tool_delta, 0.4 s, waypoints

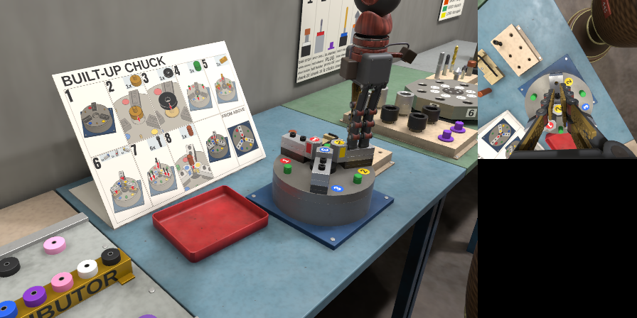R 243 357 771, 0 100 0, 22 0 -98, 12. Camera 507, 0 47 88, 100 -1 0

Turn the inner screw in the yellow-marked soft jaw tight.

R498496499500500405497
